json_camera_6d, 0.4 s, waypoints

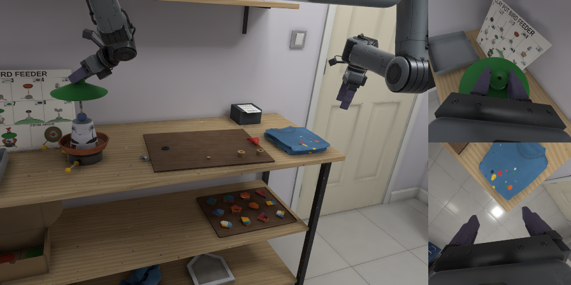R 490 -156 1286, -22 87 44, 20 -40 89, 94. L -444 -213 1102, -83 36 43, 29 -38 88, 38. Base. Camera 576, 7 -91 -40
{"right": {"position": [0.490, -0.156, 1.286], "rotation": [-0.956, -0.281, 0.087, 0.200, -0.403, 0.893], "gripper": 0.094}, "left": {"position": [-0.444, -0.213, 1.102], "rotation": [-0.479, -0.853, -0.208, 0.287, -0.376, 0.881], "gripper": 0.038}, "base": [0.000, 0.000, 0.000]}

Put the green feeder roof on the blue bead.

{"right": {"position": [0.489, -0.156, 1.286], "rotation": [-0.956, -0.281, 0.087, 0.200, -0.403, 0.893], "gripper": 0.094}, "left": {"position": [-0.448, -0.171, 1.122], "rotation": [-0.477, -0.856, -0.201, 0.287, -0.368, 0.884], "gripper": 0.000}, "base": [0.000, 0.000, 0.000]}
